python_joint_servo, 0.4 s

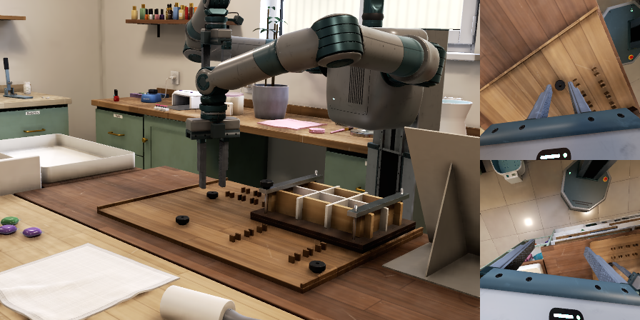R joints 91 46 -60 123 -71 115 -98, 468 -233 273, 0 0 -100, 0 100 0, 128. L joints 100 24 -113 94 -81 71 -28, 631 109 52, -1 0 -100, -100 8 1, 42. Torso joints 705. Base. Camera 1249 1431 425, -46 -87 -21, -89 46 3
right.servo_j([1.589, 0.795, -1.044, 2.150, -1.246, 2.007, -1.711])
right.gripper.move(0.128)
left.servo_j([1.748, 0.425, -1.972, 1.639, -1.422, 1.239, -0.495])
left.gripper.move(0.042)
torso.move(0.705)
base.move(0.000, 0.000, 0.000)

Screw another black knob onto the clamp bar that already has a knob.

right.servo_j([1.589, 0.795, -1.045, 2.149, -1.246, 2.007, -1.712])
left.servo_j([1.743, 0.429, -1.974, 1.642, -1.431, 1.231, -0.495])
